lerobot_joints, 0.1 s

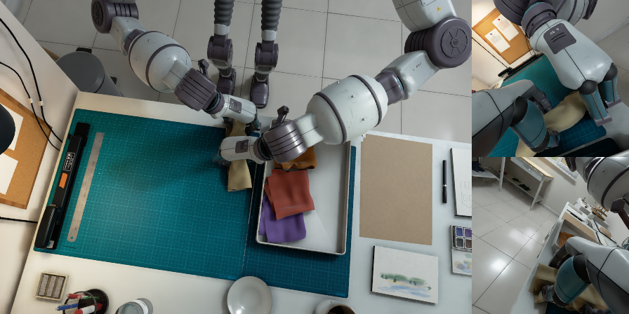R joints 48 25 -43 112 57 -81 -36, 533 37 23, 0 -2 -100, 2 100 -2, 30, tips 21 33 153, 29 82 155, 6 84 155. L joints 79 41 -75 99 84 -55 -38, 648 50 26, 0 3 -100, -8 100 3, 40, tips 22 -28 153, 30 -88 154, 6 -89 154. Torso joints 467. Base. Camera 951 77 1038, -29 -3 -96, -14 99 1
{"right_j1.pos": 48.1, "right_j2.pos": 24.8, "right_j3.pos": -42.6, "right_j4.pos": 112.0, "right_j5.pos": 57.4, "right_j6.pos": -81.2, "right_j7.pos": -36.2, "right_grip.pos": 25, "right_thumb_x.pos": 21.5, "right_thumb_y.pos": 32.7, "right_thumb_z.pos": 152.8, "right_index_x.pos": 29.4, "right_index_y.pos": 81.9, "right_index_z.pos": 154.6, "right_middle_x.pos": 5.9, "right_middle_y.pos": 84.5, "right_middle_z.pos": 154.7, "left_j1.pos": 79.0, "left_j2.pos": 41.3, "left_j3.pos": -74.7, "left_j4.pos": 98.6, "left_j5.pos": 83.6, "left_j6.pos": -55.1, "left_j7.pos": -37.9, "left_grip.pos": 34, "left_thumb_x.pos": 22.0, "left_thumb_y.pos": -27.9, "left_thumb_z.pos": 152.6, "left_index_x.pos": 29.6, "left_index_y.pos": -87.9, "left_index_z.pos": 154.2, "left_middle_x.pos": 6.0, "left_middle_y.pos": -88.9, "left_middle_z.pos": 154.4, "t1.pos": 466.8, "forward.pos": 0.0, "left.pos": 0.0, "turn_left.pos": 0.0}

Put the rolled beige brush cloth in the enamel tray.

{"right_j1.pos": 46.9, "right_j2.pos": 24.8, "right_j3.pos": -42.1, "right_j4.pos": 113.1, "right_j5.pos": 56.8, "right_j6.pos": -81.4, "right_j7.pos": -35.8, "right_grip.pos": 23, "right_thumb_x.pos": 21.8, "right_thumb_y.pos": 34.6, "right_thumb_z.pos": 152.4, "right_index_x.pos": 29.4, "right_index_y.pos": 81.7, "right_index_z.pos": 154.6, "right_middle_x.pos": 5.9, "right_middle_y.pos": 82.6, "right_middle_z.pos": 153.7, "left_j1.pos": 78.8, "left_j2.pos": 41.7, "left_j3.pos": -74.8, "left_j4.pos": 99.7, "left_j5.pos": 83.0, "left_j6.pos": -54.9, "left_j7.pos": -37.1, "left_grip.pos": 33, "left_thumb_x.pos": 21.9, "left_thumb_y.pos": -27.7, "left_thumb_z.pos": 153.4, "left_index_x.pos": 29.6, "left_index_y.pos": -87.2, "left_index_z.pos": 154.1, "left_middle_x.pos": 5.9, "left_middle_y.pos": -88.8, "left_middle_z.pos": 154.5, "t1.pos": 466.5, "forward.pos": 0.0, "left.pos": 0.0, "turn_left.pos": 0.0}
